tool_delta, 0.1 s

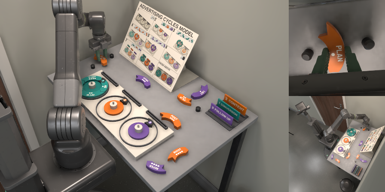R -228 1007 1385, 0 100 0, 78 0 62, 30. Base. Camera 1040, 0 68 73, 100 0 0

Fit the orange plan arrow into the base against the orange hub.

R486496463500500504471 B500500500
